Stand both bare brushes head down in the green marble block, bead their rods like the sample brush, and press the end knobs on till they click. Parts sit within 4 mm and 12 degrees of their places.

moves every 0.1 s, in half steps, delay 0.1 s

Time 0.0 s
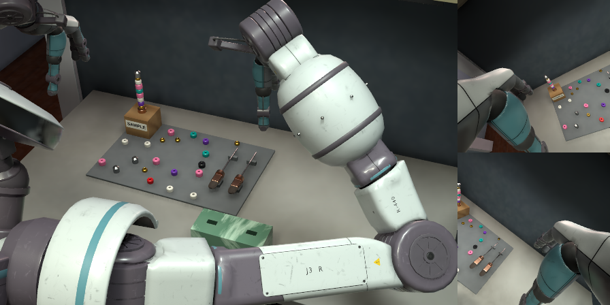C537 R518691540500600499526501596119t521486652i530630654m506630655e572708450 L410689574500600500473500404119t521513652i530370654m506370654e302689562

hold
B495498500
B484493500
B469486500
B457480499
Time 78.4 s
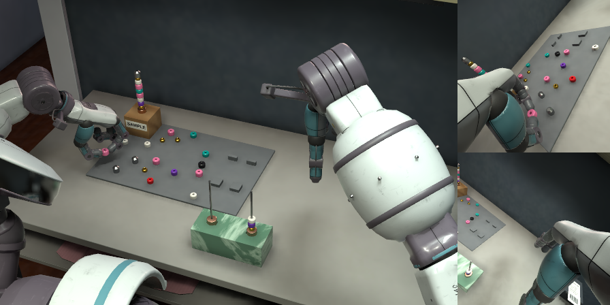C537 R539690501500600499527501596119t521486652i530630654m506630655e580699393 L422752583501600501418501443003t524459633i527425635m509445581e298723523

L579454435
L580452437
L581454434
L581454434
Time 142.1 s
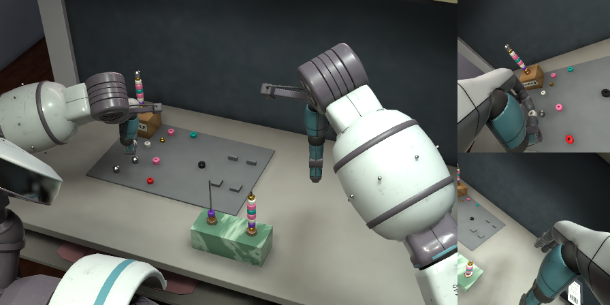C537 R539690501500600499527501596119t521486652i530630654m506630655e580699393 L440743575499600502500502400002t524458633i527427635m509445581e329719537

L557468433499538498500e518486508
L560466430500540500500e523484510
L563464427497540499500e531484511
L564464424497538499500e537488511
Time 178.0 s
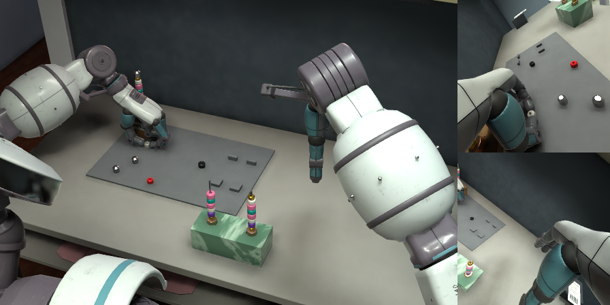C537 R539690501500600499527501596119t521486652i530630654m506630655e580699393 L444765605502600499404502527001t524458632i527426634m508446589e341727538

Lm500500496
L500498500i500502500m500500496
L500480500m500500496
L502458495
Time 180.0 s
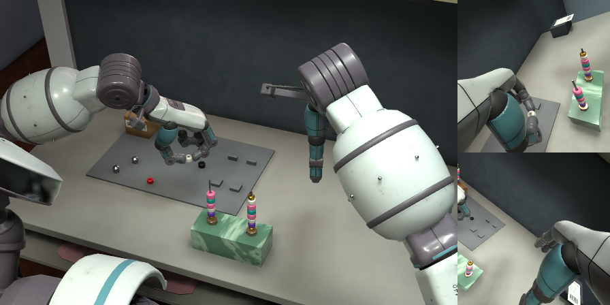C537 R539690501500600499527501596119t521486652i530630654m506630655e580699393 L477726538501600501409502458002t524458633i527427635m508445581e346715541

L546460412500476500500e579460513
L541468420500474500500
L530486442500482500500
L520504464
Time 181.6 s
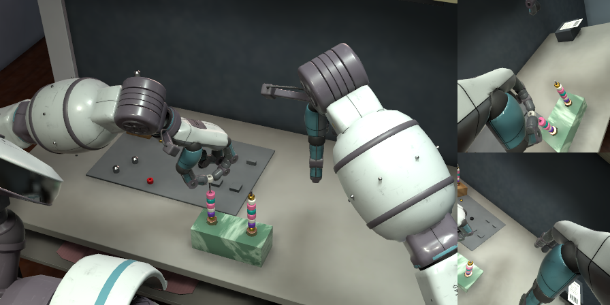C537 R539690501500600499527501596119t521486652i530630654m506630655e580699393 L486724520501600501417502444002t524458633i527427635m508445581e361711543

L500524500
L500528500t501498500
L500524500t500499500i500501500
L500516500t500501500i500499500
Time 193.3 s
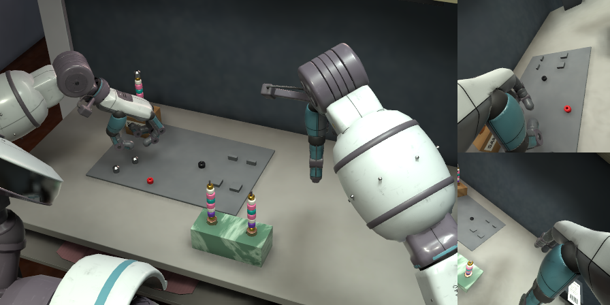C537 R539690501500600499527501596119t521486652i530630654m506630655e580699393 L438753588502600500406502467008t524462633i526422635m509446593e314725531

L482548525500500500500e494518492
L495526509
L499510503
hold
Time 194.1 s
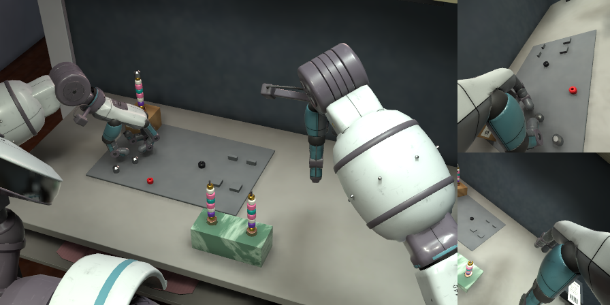C537 R539690501500600499527501596119t521486652i530630654m506630655e580699393 L437761590502600500406502467008t524462633i526422635m509446593e313728529

L502524495
L501522497
L501516497
L500506500
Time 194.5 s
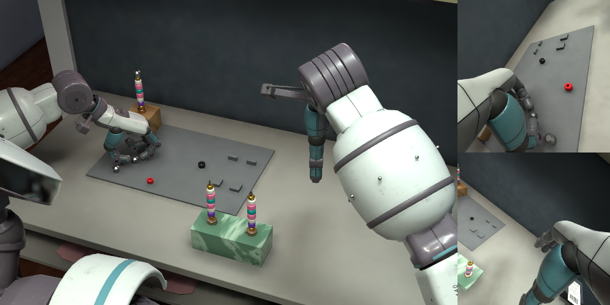C537 R539690501500600499527501596119t521486652i530630654m506630655e580699393 L437765589502600500406502467008t524462633i526422635m509446593e313730529

hold
Lt500498501i500501501
L500502500t500495501i500504501
Li500505500
Lt500496500i500505500
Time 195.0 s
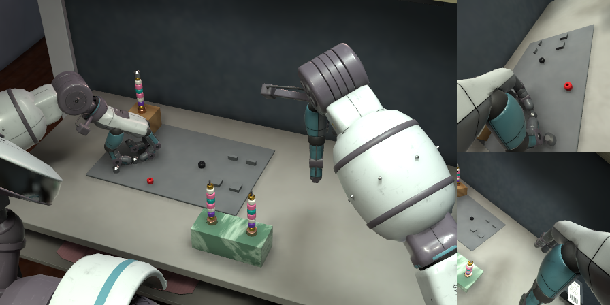C537 R539690501500600499527501596119t521486652i530630654m506630655e580699393 L437765589502600501406502467004t524459634i526424636m509446593e313730529

Lt500501499i500501499
Lt501499498i501502498m500500498
Lt501498498i501503498m500501496
hold
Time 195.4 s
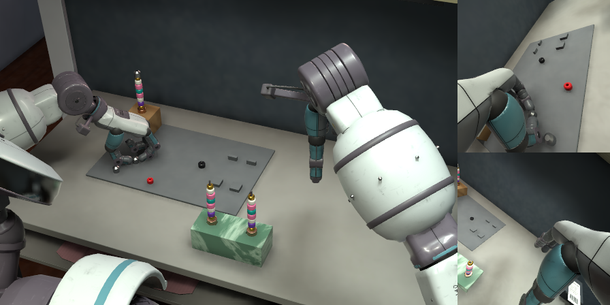C537 R539690501500600499527501596119t521486652i530630654m506630655e580699393 L437765589502600500406502467003t524459633i527426634m509446591e313730528

Lm500500496
Li500502500m500500496
Lm500500496
L500496500m500500496
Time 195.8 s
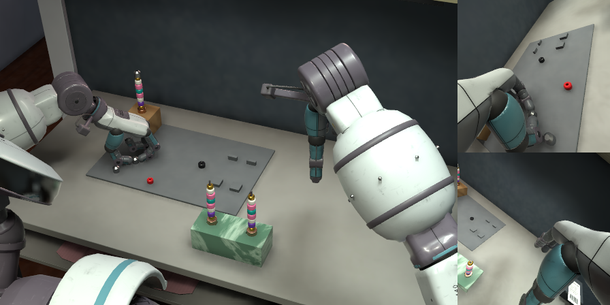C537 R539690501500600499527501596119t521486652i530630654m506630655e580699393 L437765589502600500406502467002t524459633i527426635m509446586e313730528

L502480499
L503458497t500497499i500503499m500499497
L514442486
L525440472500498500500e510472513
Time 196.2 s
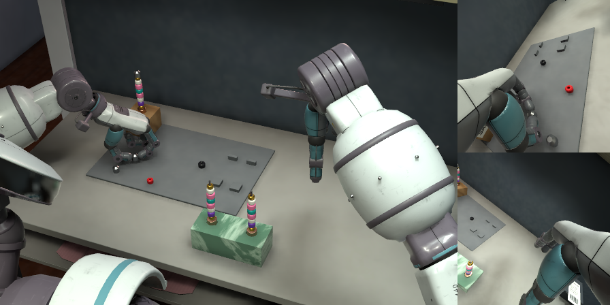C537 R539690501500600499527501596119t521486652i530630654m506630655e580699393 L437759589502600500406502467002t524458633i527426635m509446582e314728530

L546442453500494500500
L558446437500492500500
L567450427500494500500
L567450427500494500500
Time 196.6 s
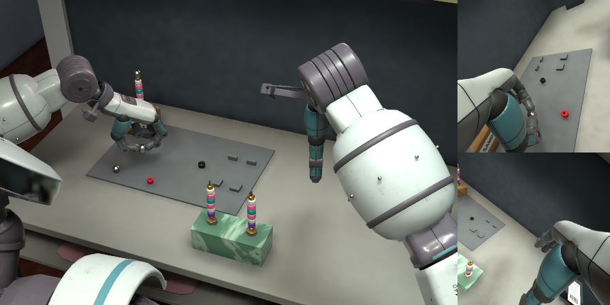C537 R539690501500600499527501596119t521486652i530630654m506630655e580699393 L447748578502600501407502463002t524458633i527426635m509446581e319723533

L569450426498494501500e549478523
L567450427498492501500e551474524
L569450426500492500500
L568452424500494500500
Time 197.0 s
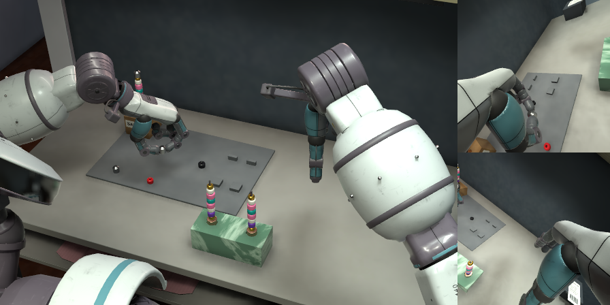C537 R539691501500600499527501596119t521486652i530630654m506630655e580699393 L461737562501600500409501458002t524458633i527426635m509446581e330719538

L569452426500494500500
L569454426500492500500
L568456424500490500500e579468517
L568456424500490500500e582464516
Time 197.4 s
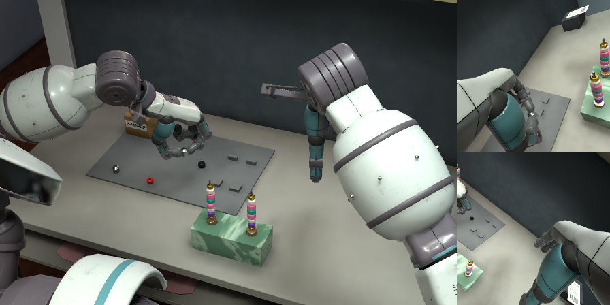C537 R539690501500600499527501596119t521486652i530630654m506630655e580699393 L475727546501600501412502453002t524458633i527426635m509446581e346714542

L570458424500492500500e590462513
L572464423500494500500
L574468422500494500500
L573476420500494500500
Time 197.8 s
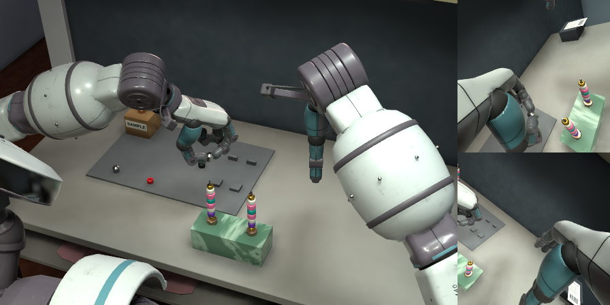C537 R539690501500600499527501596119t521486652i530630654m506630655e580699393 L489719530501600501415501448002t524458633i527426635m509446581e364707543

L573490420500494500500
L568504424500494500500e589486489
L553516444500496500500e563494491
L531522466
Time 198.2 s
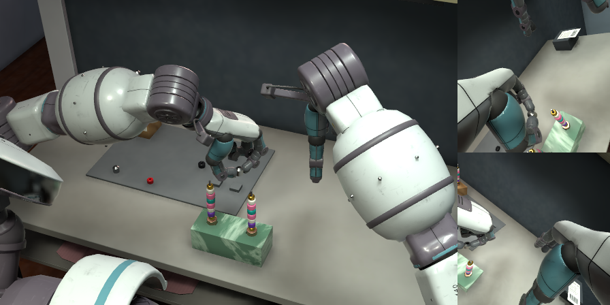C537 R539690501500600499527501596119t521486652i530630654m506630655e580699393 L504718514501600501417501444002t524458633i527426635m509446581e382704541

L512518487
L503506497
hold
hold
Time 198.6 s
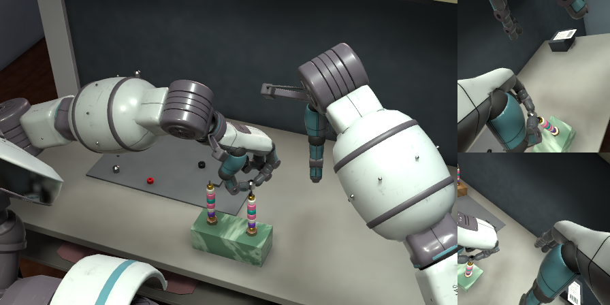C537 R539690501500600499527501596119t521486652i530630654m506630655e580699393 L507721511501600501417501444002t524458633i527426635m509446581e384705541

L504498498
L508498499
hold
hold
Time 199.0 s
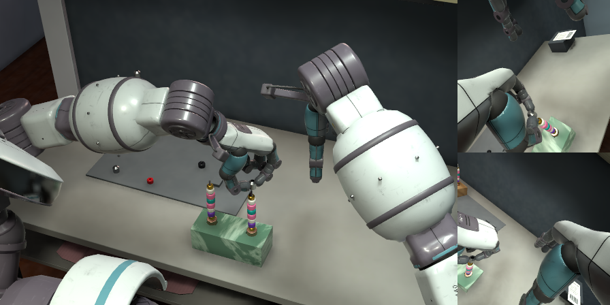C537 R539690501500600499527501596119t521486652i530630654m506630655e580699393 L508720511501600501417501444002t524458633i527426635m509446581e385705541

hold
L496504502t501496499i501504498m500499499
L493510503m500499498
L494510502
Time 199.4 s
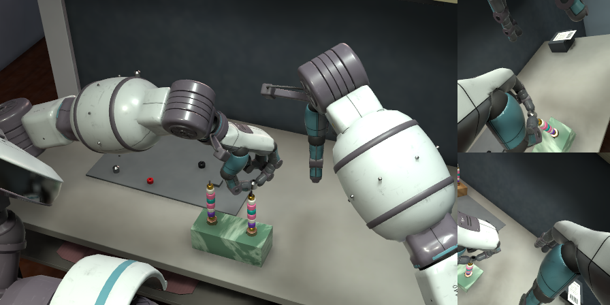C537 R539690501500600499527501596119t521486652i530630654m506630655e580699393 L507721511501600501417501444002t524458633i527426635m509445581e384706541

L498508501i501505498
L499510498t501496499m500500499
L499512498
L500512500
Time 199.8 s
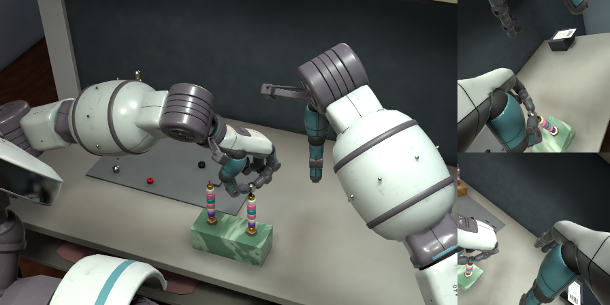C537 R539690501500600499527501596119t521486652i530630654m506630655e580699393 L507723511501600501417501444002t524458633i527427635m509445579e384707541

L500512500
L500510500
L500508500
L500508500
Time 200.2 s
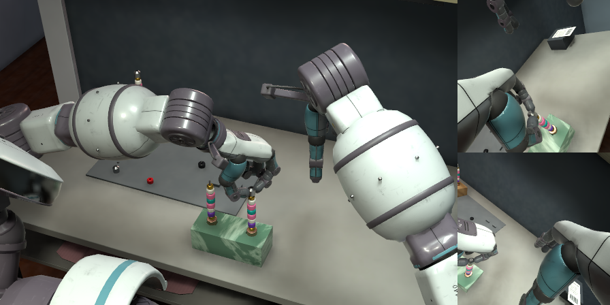C537 R539690501500600499527501596119t521486652i530630654m506630655e580699393 L507725511501600501417501444002t524458633i527427635m509445579e383709541

L500508500
hold
hold
L500500500
L500494500
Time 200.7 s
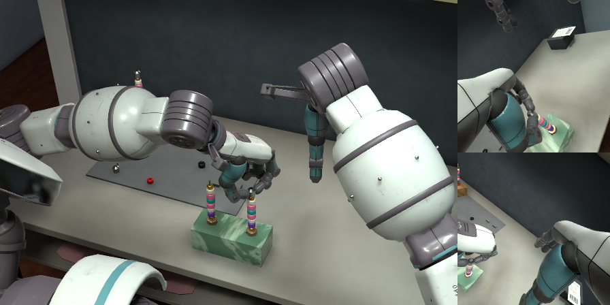C537 R539690501500600499527501596119t521486652i530630654m506630655e580699393 L507726511501600501417501444002t524458633i527427635m509445579e383709541

L502492499
L502490499
hold
hold
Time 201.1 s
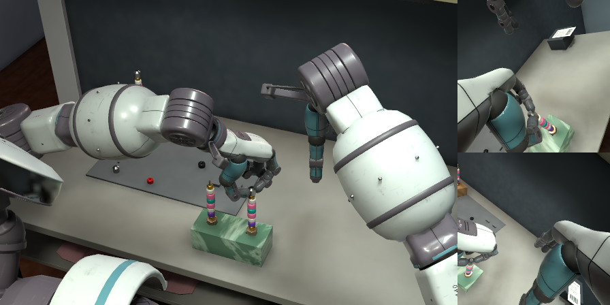C537 R539690501500600499527501596119t521486652i530630654m506630655e580699393 L507724511501600501417501444002t524458633i527427635m509445579e384708541

hold
L498504501
L500508500t501497499i500503499
L500508500t500499500i500501500
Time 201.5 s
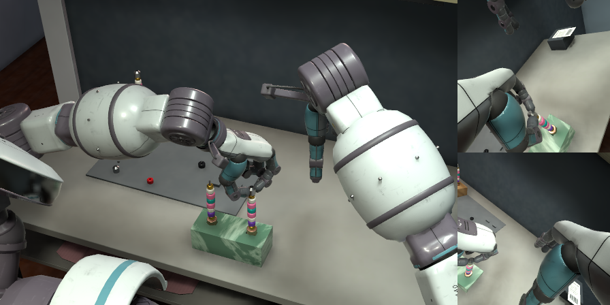C537 R539690501500600499527501596119t521486652i530630654m506630655e580699393 L507725511501600501417501444002t524459633i527427635m509445579e384709541

Lt500501500i500499500
hold
Lt500501500
Lt500501500i500499500
Lt500503500i500497500
Lt500504500i499496500
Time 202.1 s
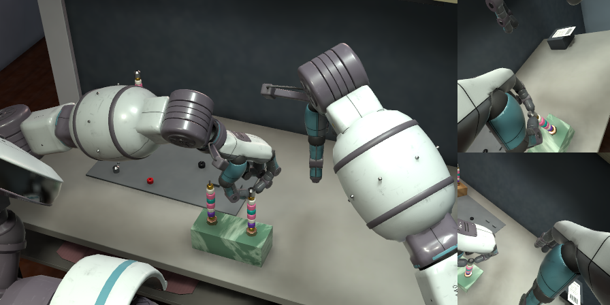C537 R539690501500600499527501596119t521486652i530630654m506630655e580699393 L507725511501600501417501444006t524461633i527424635m509445579e384709541

Lt500503500m500501502
Lt500501500m500501507
Lm500502509
Lt500499500m500501509
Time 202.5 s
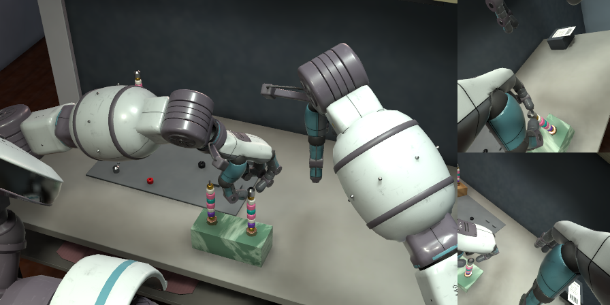C537 R539690501500600499527501596119t521486652i530630654m506630655e580699393 L507725511501600501417501444009t524463633i526421635m509446585e384709541

Lm500500507
Lm500499504
Lm500499502
L500496500m500499501
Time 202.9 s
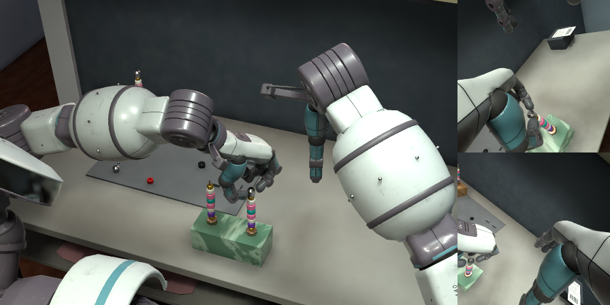C537 R539690501500600499527501596119t521486652i530630654m506630655e580699393 L507725511501600501417501444009t524463633i526421635m509446592e384709541

L496476502t500499500
L492458506e497470503
L474454521e475470508
L452464541e448482511
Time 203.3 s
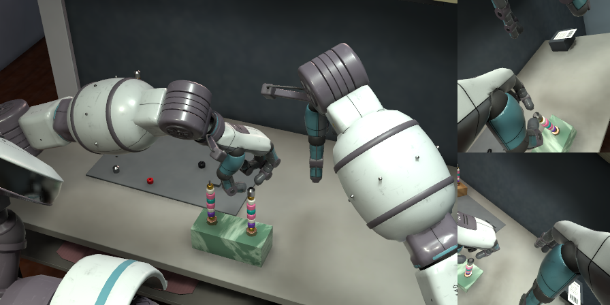C537 R539690501500600499527501596119t521486652i530630654m506630655e580699393 L505719513501600501417501444008t524462633i526421635m509445592e382704541

L429484559e420502511
L418500568e406514508
L413516573e398522503
L415524572e398524499
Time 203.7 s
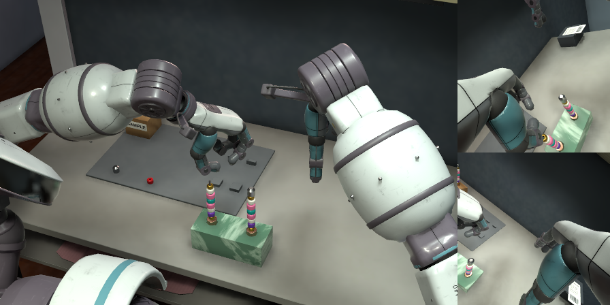C537 R539691501500600499527501596119t521486652i530630654m506630655e580699393 L489718526501600501417501444008t524462633i526421635m509445593e363707543

L417530571e400526494
L418536568e400528489
L418536568
L418538568
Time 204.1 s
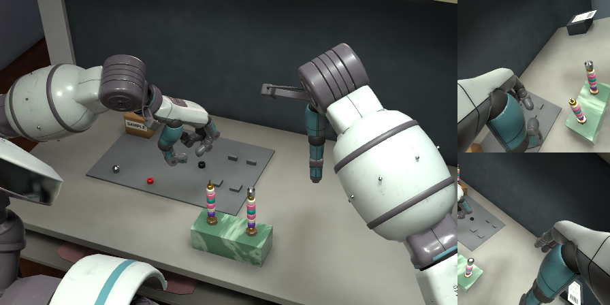C537 R539690501500600499527501596119t521486652i530630654m506630655e580699393 L472725541501600501417501444008t524462633i526421635m509445593e342712541

L418540568
L420542568
L420542568e415516472
L420542568e416510470
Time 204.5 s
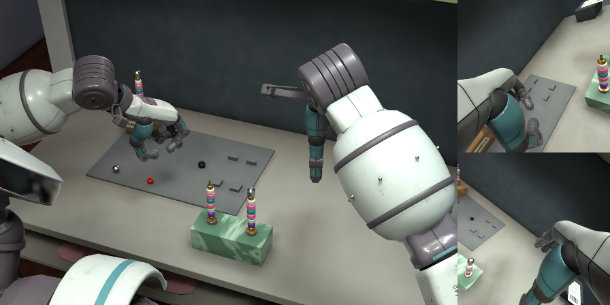C537 R539690501500600499527501596119t521486652i530630654m506630655e580699393 L455733556501600501417501444008t524462633i526421635m509445593e324718536

L420544568
L422548567
L423552564
L424554564
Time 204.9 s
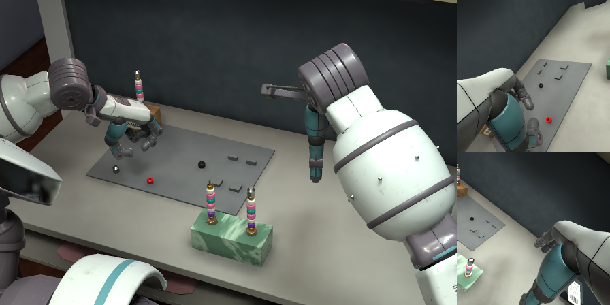C537 R539690501500600499527501596119t521486652i530630654m506630655e580699393 L439743570501600500417501444008t524462633i526421635m509445593e309721530

L427560560
L435564553e453514470
L456558535
L478548520
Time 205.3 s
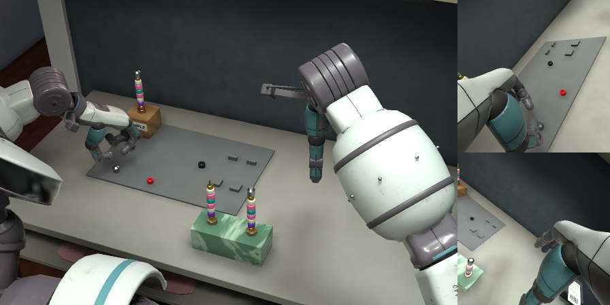C537 R539690501500600499527501596119t521486652i530630654m506630655e580699393 L426755581501600500417501444008t524462633i526421635m509445593e299724524

L494528507
L498510501
hold
hold
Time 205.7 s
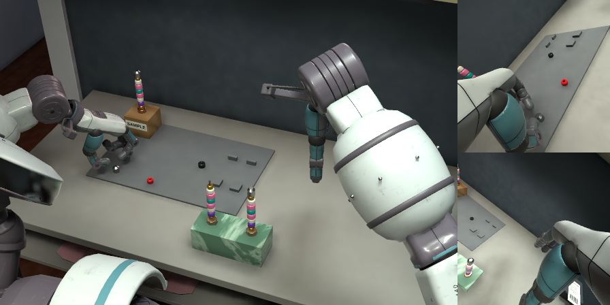C537 R539690501500600499527501596119t521486652i530630654m506630655e580699393 L425759582501600501417501444008t524462633i526421635m509445593e299726523

L503508497
L505516496
L505524496
L503524497
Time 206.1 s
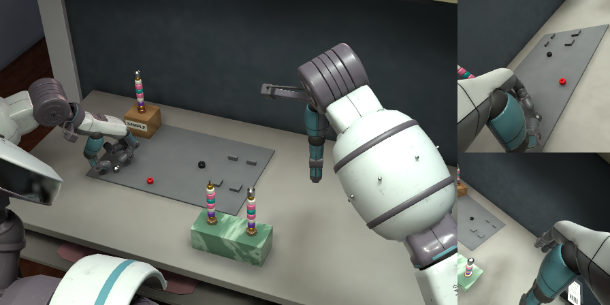C537 R539691501500600499527501596119t521486652i530630654m506630655e580699393 L426762581501600500417501444008t524462633i526421635m509445593e299727522

L501522497
L500514500
L500506500
L500502500
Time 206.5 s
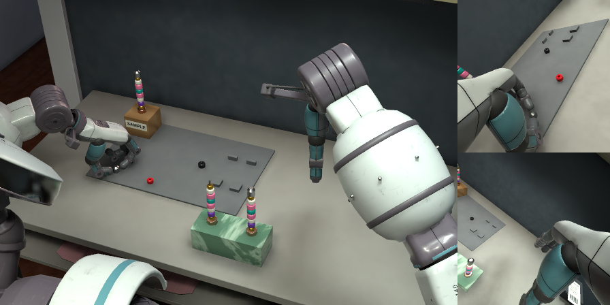C537 R539690501500600499527501596119t521486652i530630654m506630655e580699393 L426765581501600501417501444008t524462633i526421635m509445593e299729522

Lt500499500i500501500
Lt500496500i501505500
L500502500
Lt500496500i501504501
Lt500501499i499500500
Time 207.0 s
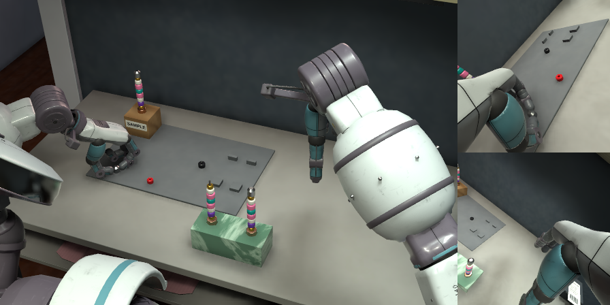C537 R539690501500600499527501596119t521486652i530630654m506630655e580699393 L426765581501600501417501444003t524459634i527425635m509445593e299729522

Lt500499499i500501499m500500499
Lt500498498i500502498m500501496
Li500503499
Lm500500496
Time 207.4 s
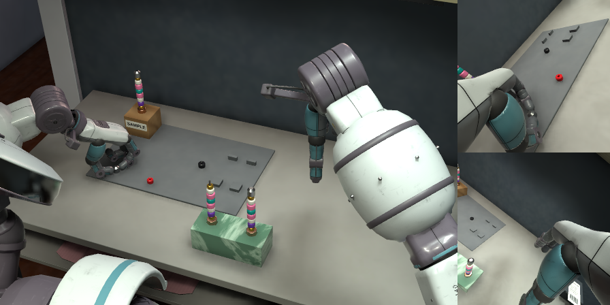C537 R539690501500600499527501596119t521486652i530630654m506630655e580699393 L426765581501600501417501444002t524459632i527426634m509446589e299729522

Lm500500496
Lm500500496
L500498500t501497500m500500496
L502480499m500500496
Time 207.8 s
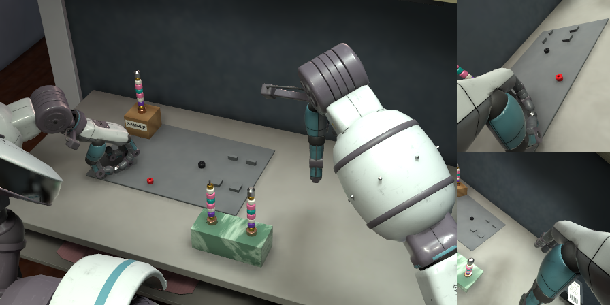C537 R539690501500600499527501596119t521486652i530630654m506630655e580699393 L426765581501600501417501444002t524459632i527426635m509446584e299729522

L505458496
L515440485i500503499m500499498e508474514
L531438470e517474519
L551442451e531480524
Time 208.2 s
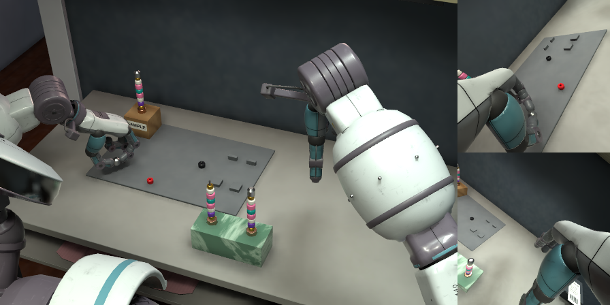C537 R539690501500600499527501596119t521486652i530630654m506630655e580699393 L429754578501600501417502444002t524458633i527426635m509445581e301724524

L567450436e544488529
L576452428e554490532
L577454425e561490533
L575450426e566486534
